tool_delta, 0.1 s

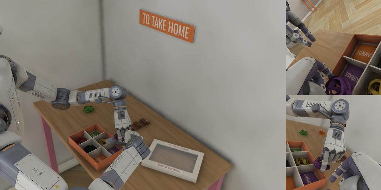R -54 777 858, -27 91 32, 9 -31 95, 5, tips 15 32 125, 15 62 125, 7 43 74, -10 40 66, -22 39 59. L -88 836 993, 0 100 -1, -23 1 97, 40, tips 14 -9 124, 15 -84 126, 6 -44 67, -10 -42 59, -22 -41 54. Base. Camera 905, 2 51 86, 100 -3 0

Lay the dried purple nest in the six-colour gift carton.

R500500500500500500499t500500500i499500500m500500500r500500500l500500500 L522473501499499519485t501495500i500505500m500500500r500500500l501501501 B500500500
